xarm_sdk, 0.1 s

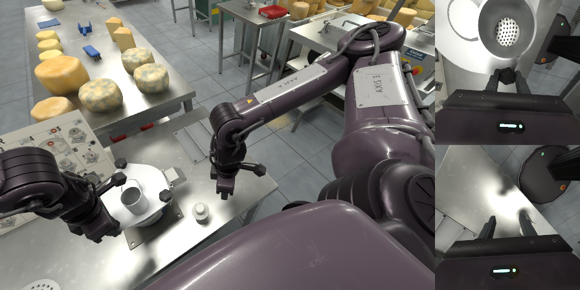R 325 -210 141, 0 1 -100, -76 65 0, 52. L 386 117 180, 0 0 -100, -98 -18 0, 33. Base. Camera 119 -43 709, 51 -34 -79, -55 -84 0
right.set_servo_cartesian([324.9, -209.5, 141.3, 179.9, 0.3, -130.2])
right.set_gripper_position(399)
left.set_servo_cartesian([386.5, 116.5, 179.7, 179.9, -0.1, -79.8])
left.set_gripper_position(256)
base.move(0.0, 0.0, 0.0)

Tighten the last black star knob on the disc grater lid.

right.set_servo_cartesian([324.7, -209.6, 141.3, 179.9, 0.3, -130.2])
left.set_servo_cartesian([386.5, 117.4, 180.3, 180.0, 0.2, -100.8])
left.set_gripper_position(179)
base.move(0.2, 0.1, 0.0)
